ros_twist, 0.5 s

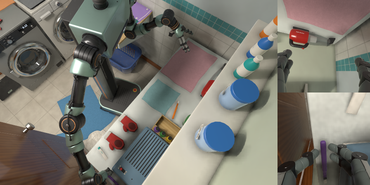R 282 -743 894, 15 6 -99, 33 94 11, 20, tips 0 -18 145, 12 17 147, -12 20 147. L 520 239 1147, 77 0 -64, -1 100 0, 126, tips 0 75 145, 12 -74 147, -12 -74 147. Base. Camera 433 -560 2033, -12 35 -93, 94 33 0

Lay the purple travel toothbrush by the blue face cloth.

right_twist: {linear: {x: -0.020, y: 0.008, z: 0.003}, angular: {x: -0.08, y: 0.09, z: 0.31}}
right_gripper: {position: 0.020}
right_thumb: {thumb_x: 0.000, thumb_y: 0.000, thumb_z: 0.000}
right_index: {index_x: 0.000, index_y: 0.000, index_z: 0.000}
right_middle: {middle_x: 0.000, middle_y: 0.000, middle_z: 0.000}
left_twist: {linear: {x: 0.000, y: 0.000, z: 0.000}, angular: {x: 0.00, y: 0.00, z: 0.00}}
left_gripper: {position: 0.126}
left_thumb: {thumb_x: 0.000, thumb_y: 0.000, thumb_z: 0.000}
left_index: {index_x: 0.000, index_y: 0.000, index_z: 0.000}
left_middle: {middle_x: 0.000, middle_y: 0.000, middle_z: 0.000}
cmd_vel: {linear: {x: 0.000, y: 0.000}, angular: {z: 0.000}}
